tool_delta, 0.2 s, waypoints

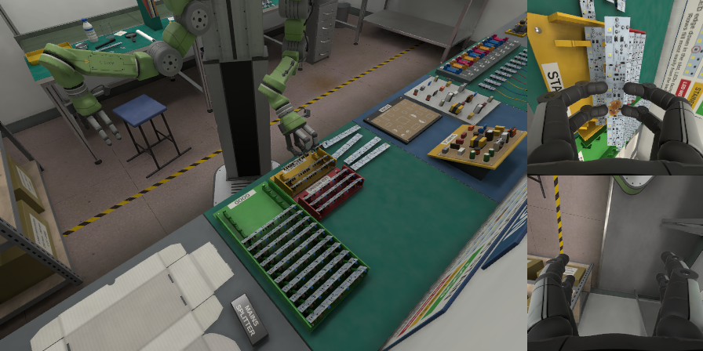R -592 583 759, 0 100 0, 78 0 -62, 126, tips 18 -74 147, 18 74 147, -18 74 147, -18 -74 147. L 125 649 683, 47 66 -58, 42 -75 -52, 19, tips 18 17 129, 18 -17 130, -18 -17 130, -18 17 130. Base. Camera 736, -3 74 67, 100 4 0

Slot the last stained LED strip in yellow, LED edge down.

R500501500500500500500 L500500501500500500485t500499499i500502499m500503498r500498499
